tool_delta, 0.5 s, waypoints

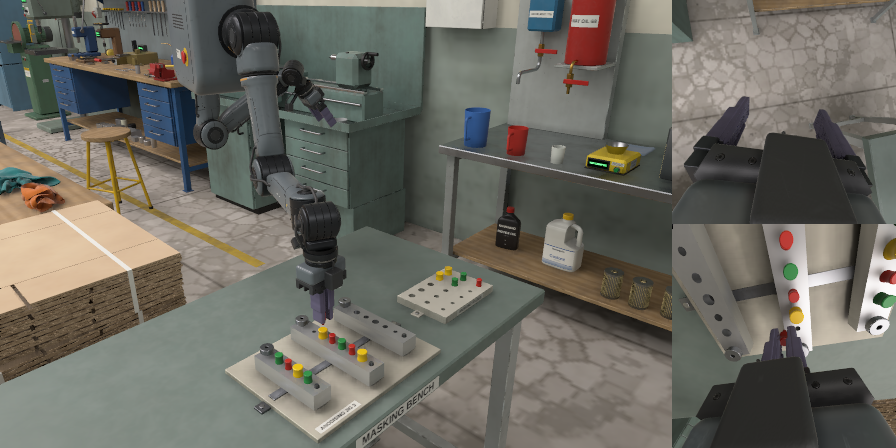R -39 622 991, 1 100 0, -71 1 -71, 11. L -45 441 2000, 51 83 25, 44 0 -90, 94. Base. Camera 1526, -1 39 92, 100 2 0

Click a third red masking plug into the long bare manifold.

R494521504500500500489 L500500500 B500500500
